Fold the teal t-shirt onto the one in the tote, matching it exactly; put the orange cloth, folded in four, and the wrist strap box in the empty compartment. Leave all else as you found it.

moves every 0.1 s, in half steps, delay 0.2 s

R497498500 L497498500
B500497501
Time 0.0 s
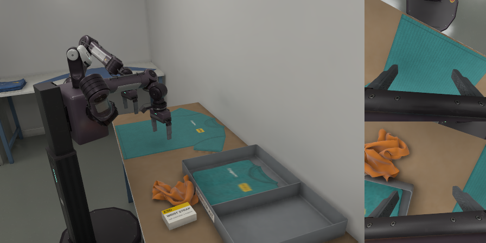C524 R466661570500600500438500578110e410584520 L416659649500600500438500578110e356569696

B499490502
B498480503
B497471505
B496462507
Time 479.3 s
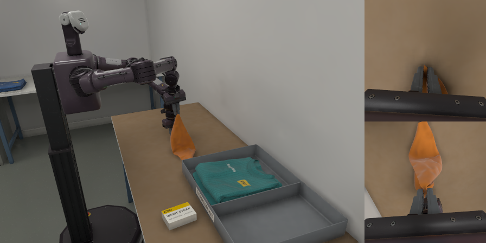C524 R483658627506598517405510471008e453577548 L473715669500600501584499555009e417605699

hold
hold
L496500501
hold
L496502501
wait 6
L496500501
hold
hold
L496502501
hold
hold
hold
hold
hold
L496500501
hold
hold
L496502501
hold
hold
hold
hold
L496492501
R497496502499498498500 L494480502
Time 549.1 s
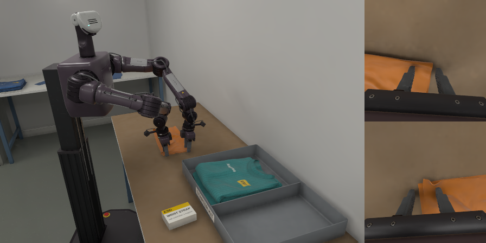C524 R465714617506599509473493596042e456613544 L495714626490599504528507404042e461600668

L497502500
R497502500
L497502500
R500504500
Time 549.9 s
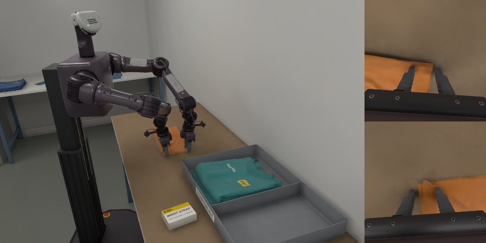C524 R465715617506599509473493596042e456613545 L495715626490599504528506404042e461600667

R498502504503500500489 L494504505501500502490
R496502505 L493504508503500500500
R496502508504500499484 L495504509503500500495
R496502511506500501500 L493504511504500502500
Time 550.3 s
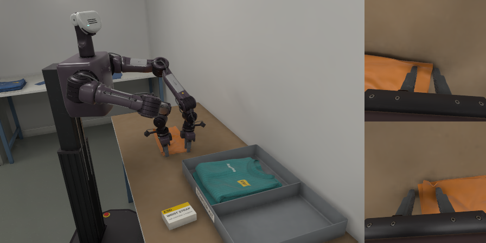C524 R465715618506599508473494596042e456613545 L495715626490599504528506404032e461600668

R496502511504500502492 L494504512504500502490
R495502509504500502500 L493504513505500504490
R495502506504498502496 L493504513507500502496
R495504509506498501500 L494504512
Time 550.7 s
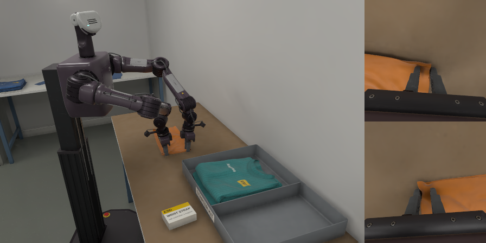C524 R465715619506599511473491596019e456614545 L495715626490599505527508404019e461600667

R496504508506500501494 L493506513507500502491
R495504509507500502500 L493504513508500504500
R495504509507500502497 L494504512508500504496
R495504509507500502500 L494504512507500502500
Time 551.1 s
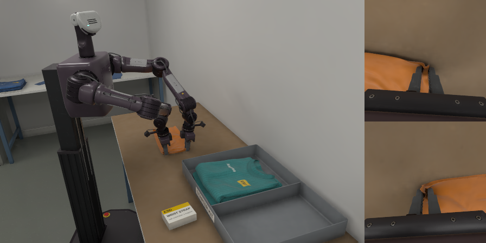C524 R465715619505599514472488595009e456614544 L495715627489599508527511404010e462600666

R495502506507500502500 L493504513508500501500
R495502506507498502500 L494504515510500503500
R496504505506498501500 L494504515508500504500
R495504504503500500500 L494504512
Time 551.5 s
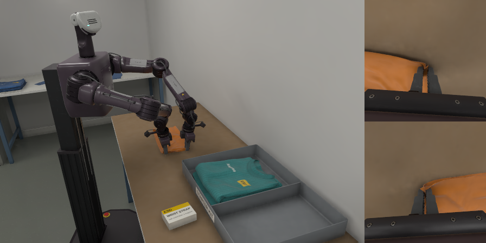C524 R464714621504598518473483595004e455615541 L494715628488599512527515405009e462601663

R495502504
hold
hold
hold
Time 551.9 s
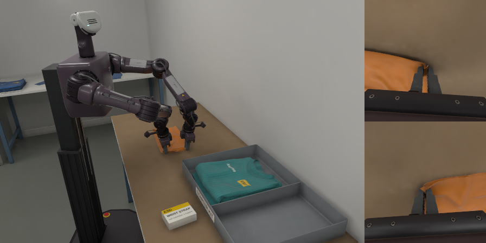C524 R464714621504598521472481594004e455615540 L494715629487598515526518405009e462601661

R497502502 L495502509
hold
hold
hold
R497496502498500501500 L496496508
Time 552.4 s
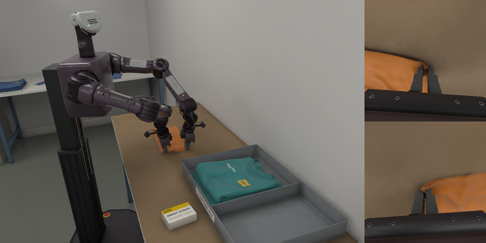C524 R464714621503598521472481594004e455615540 L494715629487598515526518405009e462601662

R497488502497500500500 L496488508500498500500e499504511
R498478504494500499500 L498478504496498498500e498498524
R498470504493502498500 L495470504493500498500e501488530
R498464504493502498500 L496462505493500498500e499484534
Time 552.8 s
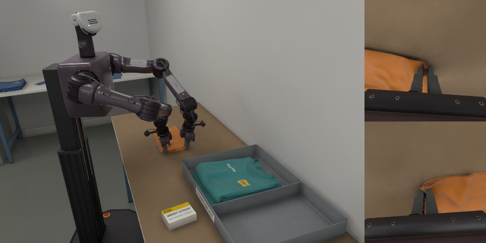C524 R464713621503598519472483594003e455615540 L494713630487598514527517405009e462601663

R496460505492500499500 L496458505493500498500e497476532
R498458507490500497500 L495458506493500498500e497476532
R496458508492500496500 L496458508493500498500e497478532
R495462506493500498500 L496462508492500499500e495480532
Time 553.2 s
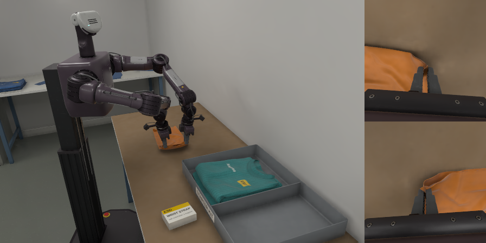C524 R464705623505599513473489595003e457610544 L494705631489599509527512405009e461596672

R495468506494500499500 L495468506
R496478505 L496476505497500500500
R497484502497500500500 L497482502497500500500
hold
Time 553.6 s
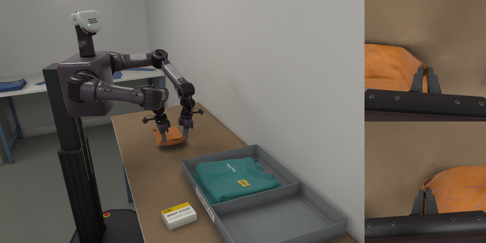C524 R463697625506599508472494596003e458606548 L493697633490599505527507404009e460591679

hold
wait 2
R497498500
hold
hold
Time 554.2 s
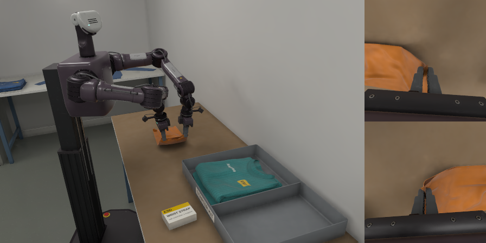C524 R463696625506600507472495596003e458605550 L493696634490599504527506404009e459590681

hold
R498490501 L496490501
R496480505 L495478504499498498500
R493468511499498498500 L495466506
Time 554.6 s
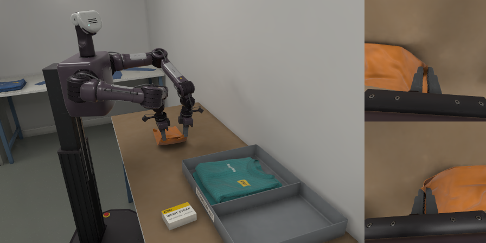C524 R463696625506600507473495596003e458605550 L493696634490599504527506404009e459590681

R491458512 L493458511497500500500
R489448516497500500500e504456522 L493448513497500500500
R492442516496500498500e504440528 L491440515497498500500
R492438516496498498500e501432527 L491436515496498498500
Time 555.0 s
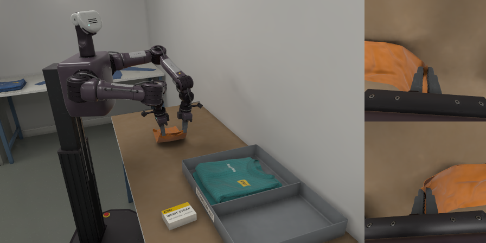C524 R462688628507600507472495596003e459602552 L492688636490600502528504404009e458586686

R491436512497498500500e495422526 L491436515496498498500
R492438509497498500500e493428521 L490438513497498500500e482462522
R493436508497498500500 L491438512497498500500e483454514
R495436504497496500500 L491436512497496500500e479456516
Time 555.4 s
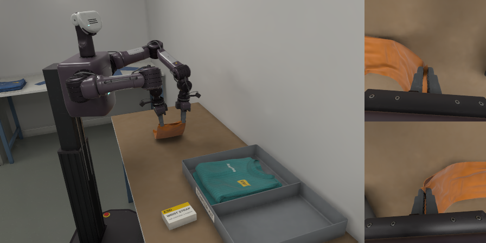C524 R461674631508600504471498596003e459586558 L491674640492600499530501404009e454580693

R496436501498494497500e489448506 L490434513497494500500e477456516
R493432501498490497500e482428506 L488432514497490500500e474454515
R492430499496488498500e474420505 L488430514497488500500e474460515
R490430497496488498500e471426502 L485430514496490501500e471460512
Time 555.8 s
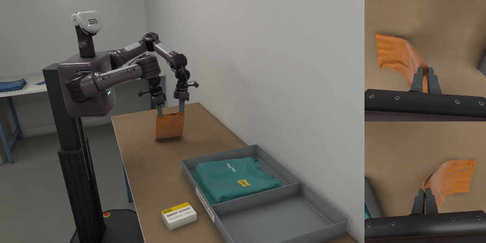C524 R460660632509600503467501594003e457575560 L489660643493600496533499406009e448569698

R490430497499488498500e470432498 L484430512496490501500e471460512
R492434496499490498500e470438498 L487434510497488500500e472464509
R492440496498490497500e472452499 L489440506498488501500e472464504
R495448496498488497500e473458501 L490448503498488501500e478472502
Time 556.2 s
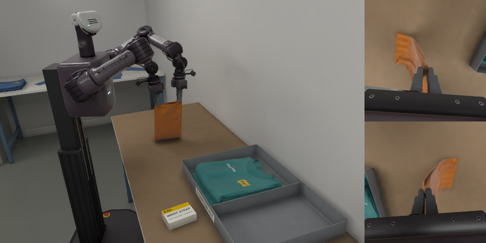C524 R459645633511599501459503591003e450558560 L487645646493599492541496409009e441560703

R498454497497486500500e472456499 L489454499497486500500e484482505
R499460493497482500500e476464496 L491460495499482498500e482482504
R501464489498478497500 L492462493499480498500e482478499
R504466482498478497500 L493466491498478497500e483484501
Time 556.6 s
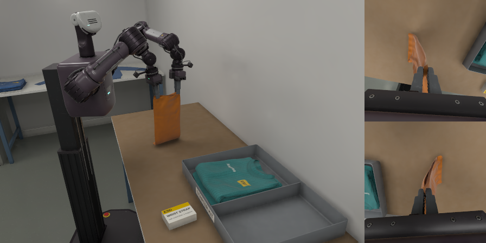C524 R458634632512599500450506586003e444547560 L485634647494599490551494414009e435554705

R506468478499478498500 L490468487498478497500
R505470474499478498500 L490468487499478498500
R507470469498478497500 L491470489497478500500e488488501
R510472467498478497500 L490472487496478498500e483482498
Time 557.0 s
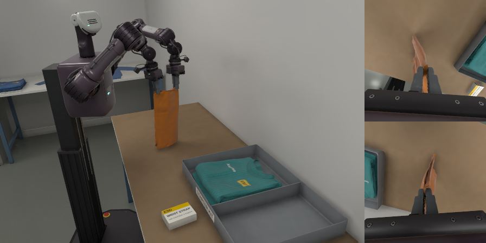C524 R459627629514599501436508576003e440542556 L483627645498599488564492424009e431550706

R510476464496478498500 L489474486498478497500e486486498
R509476463498478497500 L491476485499478498500
R511478461498478497500 L491478485499478498500
R512480460499480498500 L491480482498480497500
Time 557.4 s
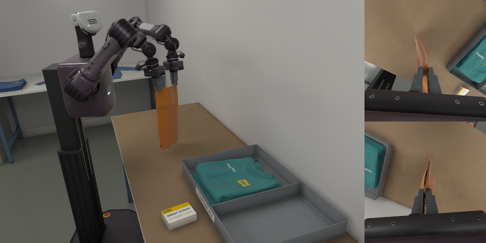C524 R462621621515599502424511564003e437538549 L482621643502599485576489436009e427547706

R511482461497480500500 L491480482498480497500
R509482463496478498500 L489482483498478497500
R509484465498478497500 L489484483499478498500
R509486465499478496500e484492467 L488486481499478498500e495484491
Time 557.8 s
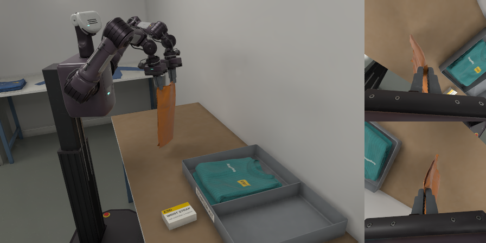C524 R465617613516599503415513550003e435537540 L480617639506599485586487450009e426547707

R510486464500478497500 L488486479500478497500e489476486
R510486464499478498500 L489486476500478497500e495482484
R510488464499478498500 L491486472499478498500e503488485
R511488466500478497500 L491488472499478498500
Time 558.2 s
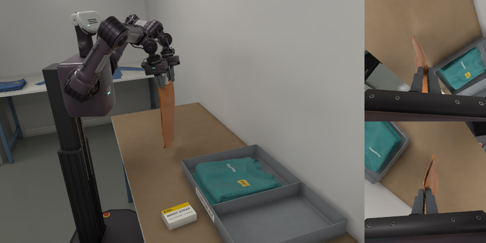C524 R468614606518598505407515535003e431535532 L478614636511598486593485466009e424544705

R513488465500478497500 L491490472500478497500
R513488462499478498500 L491490469500478497500
R513488462500478497500 L490488465500478497500
R513490462500480497500 L491488462499480498500
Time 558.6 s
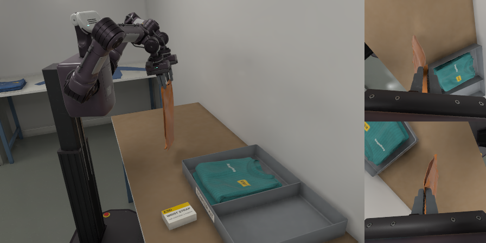C524 R471611598518598508403517518003e428535524 L477611630515598487597483482009e425541702

R513492462500480497500 L491490462499480498500
R515492463499478496500 L492492461500478497500
R515492461498478497500e483502475 L491492459500478497500
R515492461499478498500e483504478 L490492457499478498500e509484460
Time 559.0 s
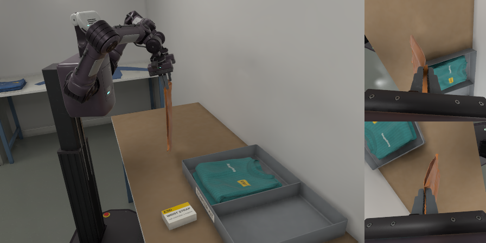C524 R474609590519598511402518502003e425537517 L475609621518598490598482498009e427539696

R516494462500478497500e487506477 L490494457498478497500e501478456
R513496465500480497500 L491496462500482497500e496476455
R511496469499484498500 L493496468500484497500e501484462
R508498478499488498500 L494498476499488498500e505494474
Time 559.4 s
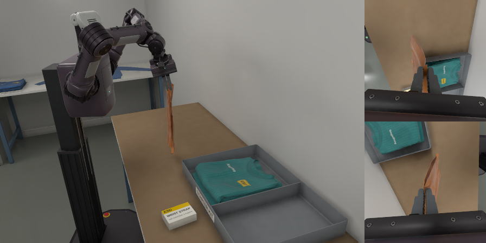C524 R478608581518597514403520485003e421538511 L474608612521597493597480515009e429535687

R506498488499492498500 L496500485499492498500
R502498496 L496500495
hold
hold
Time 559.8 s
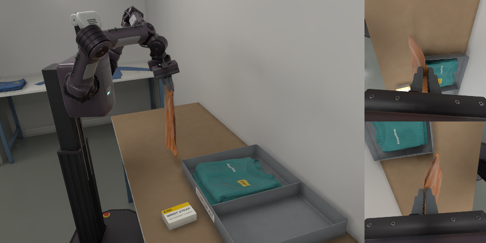C524 R481608577518597515405521477003e419539508 L473608607523597495595479523009e429532681

hold
hold
hold
L498498501
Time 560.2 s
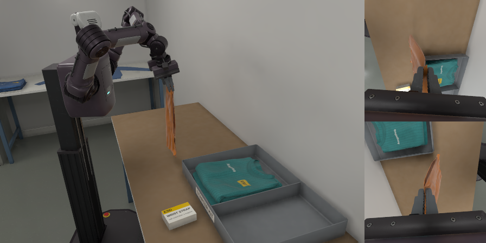C524 R480608577518597515405521477003e419539508 L473608607523597495595479523009e429532681

R497500502
L498498504
L497498502500498500500
hold
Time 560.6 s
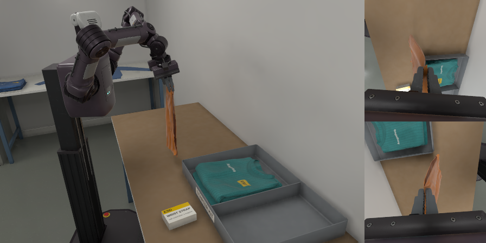C524 R480608577518597515405521477003e419539508 L473608607523597495595479523009e429532681

hold
hold
hold
hold
hold
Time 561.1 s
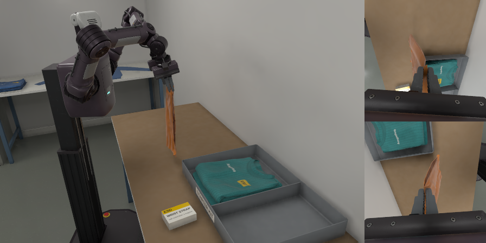C524 R480608577518597515405521477003e419539508 L473608607523597495595479524009e429532681

hold
B500499500
B502495500
B504489501
B507482502
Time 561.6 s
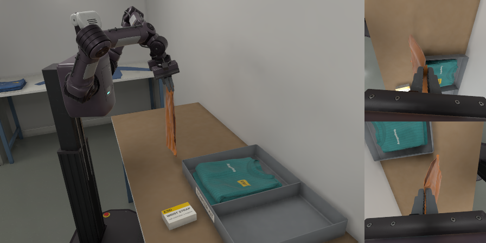C524 R480608577518597515405521477003e419539508 L473608607523597495595479524009e429532680

B509476502
B511471502
B513466503
B515461504
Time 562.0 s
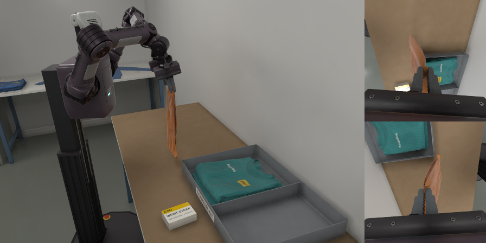C524 R483608571518597515405521477003e423539501 L476608601523597495595479524009e431532673

B517456504
B519452504
B520448505
B521445505
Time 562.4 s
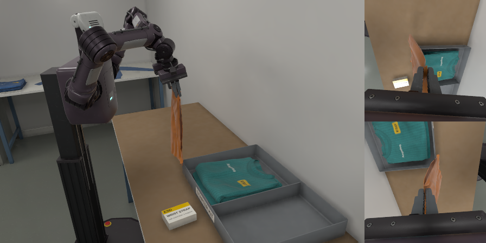C524 R490608555518597515405521476003e430539484 L482608585523597495594479525009e436532657

B522442505
B523440505
B524439506
B524438506
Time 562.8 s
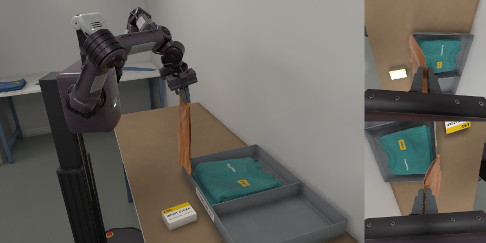C524 R499608532517597515406521474003e440539461 L491608562523597495594479527009e444532633

L498500501 B524437506
B524437506
B524438506
B523441505
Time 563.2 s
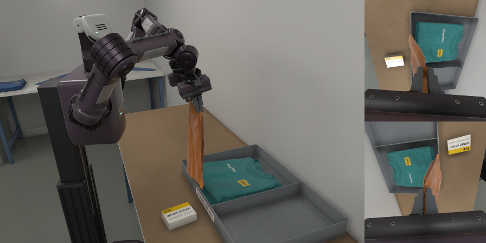C524 R511608506517597516406521473003e453539434 L502608536523597496594479528009e454532607

B522443505
B521445505
B520448505
B518452504
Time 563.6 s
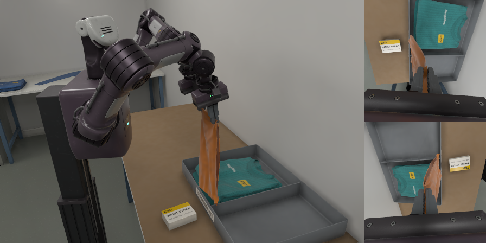C524 R522608481517597516407521471003e466539408 L513608511523597497593479530009e464532582

B517456504
B515460504
B513465503
B511471502
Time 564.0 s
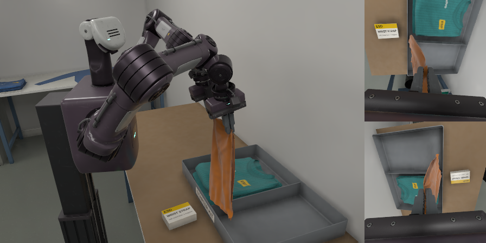C524 R531608461517597516407521470003e476539388 L522608491523597497593479531009e472532561

B509477502
B507482502
B504488501
B502495500
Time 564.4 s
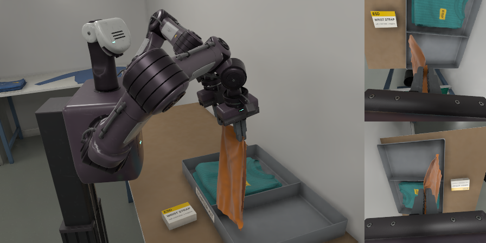C524 R537608449516597517407521469003e483539375 L528608478523597497592479532009e477532549

hold
hold
hold
hold
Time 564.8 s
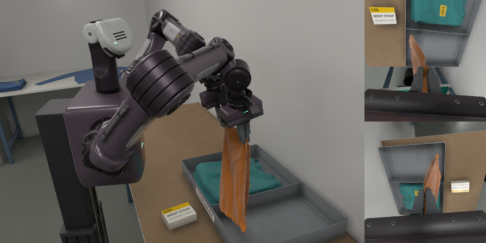C524 R539608446516597517407521469003e484539372 L529608476523597497592479532009e478532546

hold
hold
hold
hold
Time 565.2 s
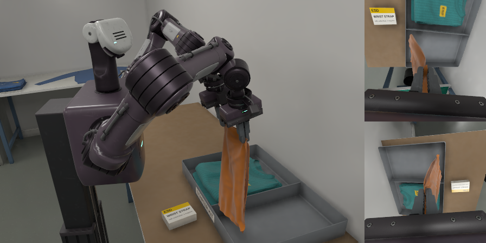C524 R539608447517597516407521469003e484539372 L529608476523597497592479532009e478532545

hold
hold
R498502497 L499502498
R498506494 L498506494
